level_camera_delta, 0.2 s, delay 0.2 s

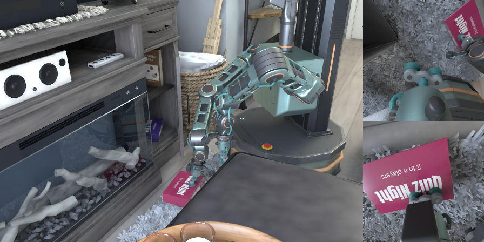R 12 1026 1400, -21 97 11, 44 -1 90, 0. L 140 796 1234, 0 100 0, -22 0 97, 40. Camera 1095, -2 44 90, 100 4 0

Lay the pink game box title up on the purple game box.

R489457490501500502500 L500500500
